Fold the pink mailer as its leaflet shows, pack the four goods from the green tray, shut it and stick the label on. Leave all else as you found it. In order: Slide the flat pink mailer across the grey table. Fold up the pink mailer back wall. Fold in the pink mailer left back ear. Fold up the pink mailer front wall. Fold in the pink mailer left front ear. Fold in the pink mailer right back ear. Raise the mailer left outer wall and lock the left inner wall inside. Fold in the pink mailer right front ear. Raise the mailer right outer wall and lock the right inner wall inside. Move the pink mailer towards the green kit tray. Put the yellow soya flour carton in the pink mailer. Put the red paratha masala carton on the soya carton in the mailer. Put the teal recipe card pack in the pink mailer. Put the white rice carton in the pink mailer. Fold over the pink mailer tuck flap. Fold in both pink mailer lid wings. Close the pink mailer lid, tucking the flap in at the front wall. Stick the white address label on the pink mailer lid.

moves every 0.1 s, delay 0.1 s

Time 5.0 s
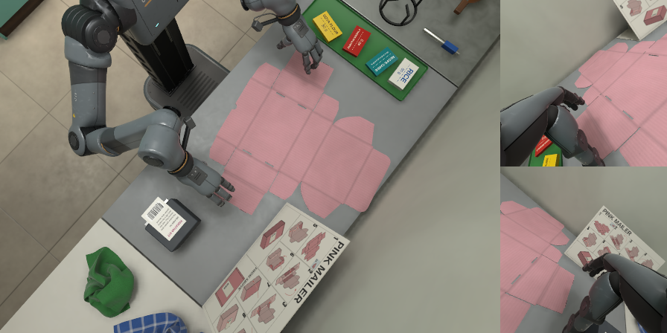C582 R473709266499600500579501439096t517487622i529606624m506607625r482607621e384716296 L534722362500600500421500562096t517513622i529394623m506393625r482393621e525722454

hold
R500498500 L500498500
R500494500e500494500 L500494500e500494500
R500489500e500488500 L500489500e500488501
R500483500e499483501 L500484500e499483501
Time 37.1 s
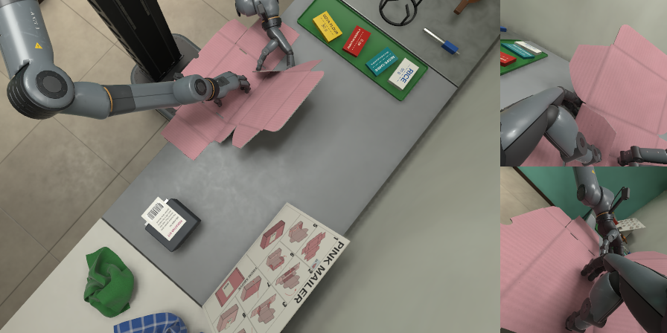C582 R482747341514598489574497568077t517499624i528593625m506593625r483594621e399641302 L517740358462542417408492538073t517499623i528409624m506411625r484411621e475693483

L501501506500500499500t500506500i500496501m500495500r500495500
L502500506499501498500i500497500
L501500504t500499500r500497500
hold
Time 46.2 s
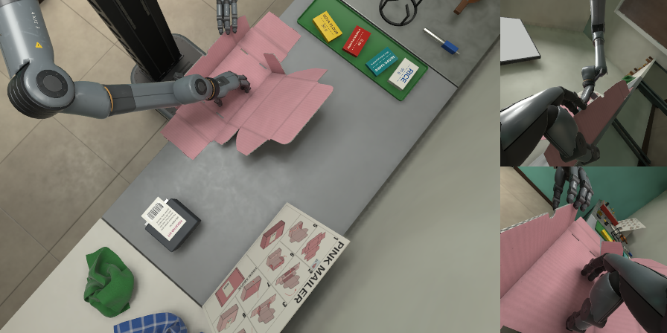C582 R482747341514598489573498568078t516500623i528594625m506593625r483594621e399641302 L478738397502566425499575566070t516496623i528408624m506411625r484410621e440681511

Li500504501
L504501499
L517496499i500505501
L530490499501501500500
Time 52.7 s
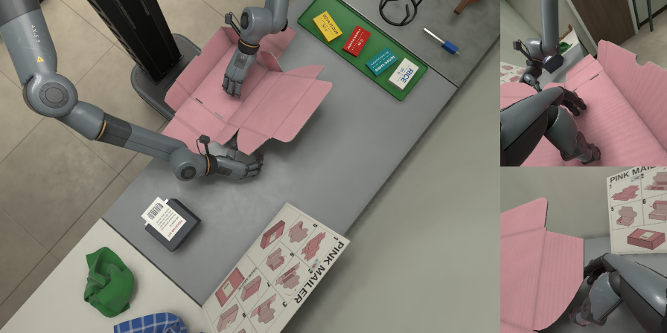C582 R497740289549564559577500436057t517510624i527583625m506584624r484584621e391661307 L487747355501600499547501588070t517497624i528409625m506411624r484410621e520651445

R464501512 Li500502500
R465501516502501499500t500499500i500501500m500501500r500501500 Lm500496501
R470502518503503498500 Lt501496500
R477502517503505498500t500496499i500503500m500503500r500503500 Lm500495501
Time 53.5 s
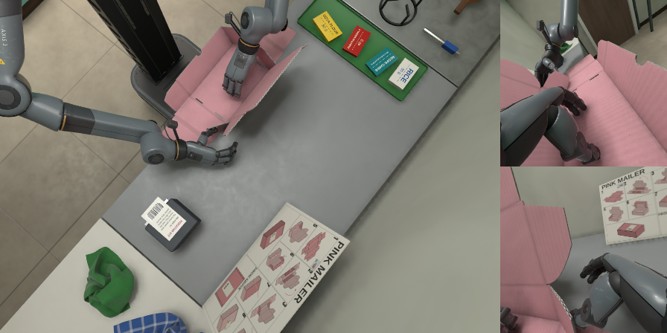C582 R477740300554560559574499433063t517507623i527587625m506587624r484587621e364663310 L487747355501600499547501588069t517496623i527410625m506411624r484410621e520651445

R500502504503502499500t500491500i500505500m500505500r500505500
R500501504502502498500t500494500i500502500m500502500r500502500
R499502504502501498500t501490499i501506500m500506500r499506500 Lm500495502
R500501503502501499500t501493499i500503500m500503500r500503500
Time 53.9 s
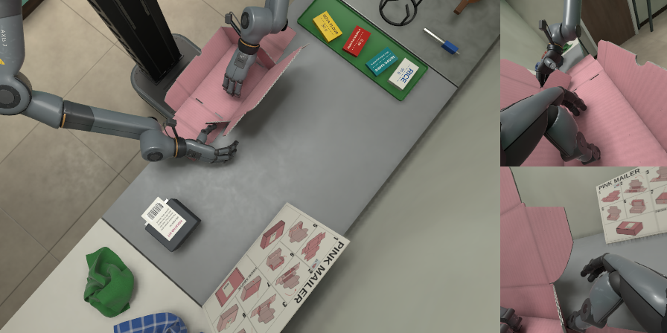C582 R477740302557557560572500431074t516501624i528591625m506591624r483591621e362666312 L487747355500600499547501588069t517496623i527410625m506411624r484410621e520651445

R500501504502502499500t501490499i501506500m500506500r499506500
R501501504502502498500t501493499i500503500m500503500r500503500 Lt500496501
R502502506503502498500t501491499i501506500m500506500r499506500
R504502507503502497500i500503500m500503500r500503500 Lm500495501
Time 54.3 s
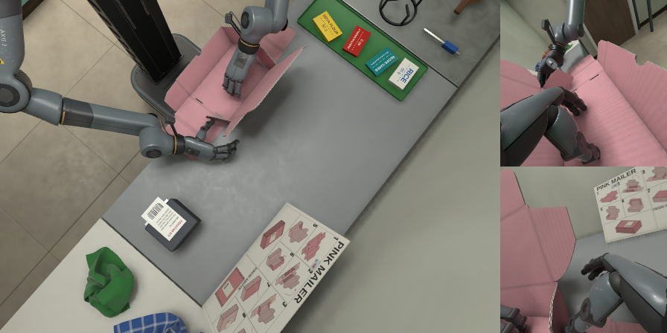C582 R477740304560554560571500429088t517492623i528597625m506596625r483597621e360668314 L487747355500600498547501588069t517496624i527411625m506411625r484410621e520651445

R504503509503502497500t501493498i500505500m500506500r499506500 Li500499500
R505502509504502497500t501497498m500503500r500503500
R508502512506502496500t501496498i500503499m500505500r500504500 Lt500498500i500501500m500499500
R510503514507503496500t501500500i500499500m500501500r500500499 Lt500494500i500504500m500502500
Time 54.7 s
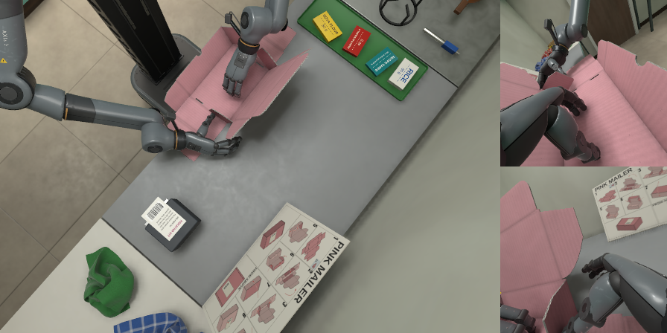C582 R479740309564547561569500428096t517486621i529603625m506602625r482602621e359673318 L487747355501600499547501588069t517496624i527411625m506411625r484410621e520651445

R512502513505503498500t500502501r500499500 Lt500493500i500505500
R512502510504503500500t500508503i500500499m500497500r500498500
R511502507503502502500t499510503i500503499m500499500r500497500 Lt500493500i500503500
R509501505502502502500t500514503i500502499m500499500r500496500 Lt500495500i500502500
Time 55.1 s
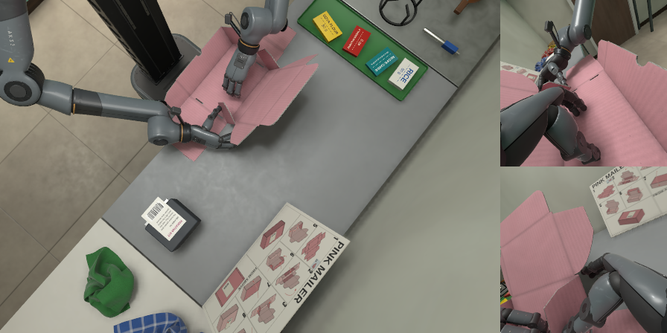C582 R483740314567541561566504425093t517489622i528597626m506602625r483601621e360678322 L487747355500600499547501588069t517497624i527412625m506412624r484410621e520651445

R508501503501501502500t500515502i500499500m500499500r500496500 Lt500496500i500501500m500500501
R508502502i501500500 Lt500497500
R508501502501500501500t500512501i500499500m500497500
R508500502t500510500i500499499m500496500r500498500 Lt500497500m500499500
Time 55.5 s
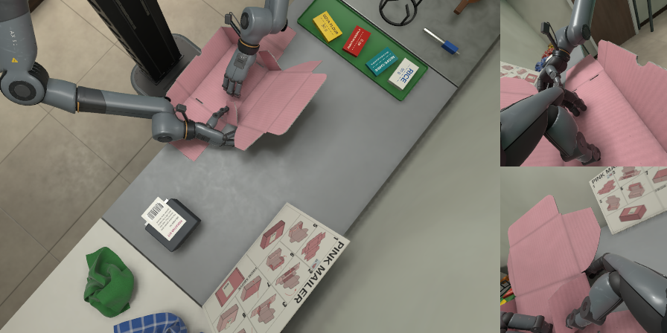C582 R486741316567542562565507424078t517503625i528593627m506601625r483597621e362680323 L487747355500600499547501588069t517497623i527412624m506412624r484410621e520651445

R508500502500501501500r500498500 Li500500501
R508499502t500504500i500501499r500497500 Lt500497500
R508499503t500498500i501505498m500499500r500496500
R508499502i501504497m500498500 Li500499500
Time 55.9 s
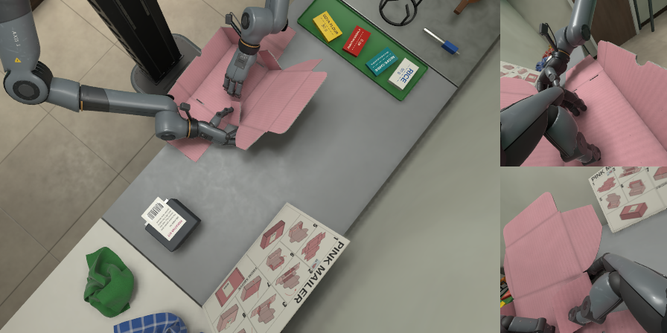C582 R488741317567542561564509424066t517510625i527588628m506597625r483595621e363681324 L487747355500600499546501589069t517497623i527412625m506411624r484410621e520651445

R507499501t500498499 Lt500498501
R507498501r500499500
R507498501t500501500r500499500
R508498501t500504500i500499500m500497500r500496500
